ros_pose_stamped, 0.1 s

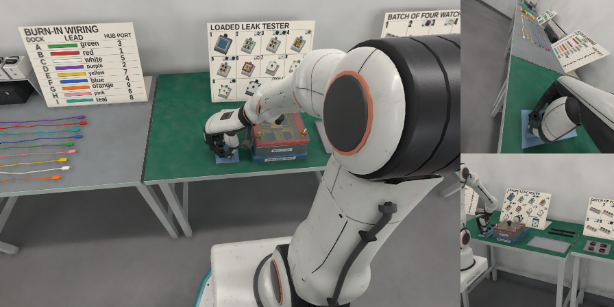R 491 130 29, -1 1 -100, 50 86 0, 10, tips 22 43 176, 22 87 178, 9 62 98, -14 57 87, -30 56 78. Base. Head -6 54. Camera 14 149 673, 59 -6 -81, -10 -99 0
pose: {position: {x: 0.4914, y: 0.1298, z: 0.0290}, orientation: {x: -0.260, y: -0.966, z: -0.002, w: 0.005}}
gripper: {position: 0.0100}
thumb: {thumb_x: 0.0216, thumb_y: 0.0433, thumb_z: 0.1762}
index: {index_x: 0.0220, index_y: 0.0874, index_z: 0.1776}
middle: {middle_x: 0.0091, middle_y: 0.0619, middle_z: 0.0978}
ring: {ring_x: -0.0137, ring_y: 0.0569, ring_z: 0.0871}
little: {little_x: -0.0295, little_y: 0.0563, little_z: 0.0782}
base: {forward: 0.0000, left: 0.0000, turn_left: 0.000}
head: {pan: -0.104, tilt: 0.941}

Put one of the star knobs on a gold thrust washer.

gripper: {position: 0.0000}
thumb: {thumb_x: 0.0225, thumb_y: 0.0546, thumb_z: 0.1734}
index: {index_x: 0.0229, index_y: 0.0785, index_z: 0.1751}
middle: {middle_x: 0.0091, middle_y: 0.0619, middle_z: 0.0938}
ring: {ring_x: -0.0137, ring_y: 0.0579, ring_z: 0.0831}
little: {little_x: -0.0295, little_y: 0.0573, little_z: 0.0752}
head: {pan: -0.106, tilt: 0.941}
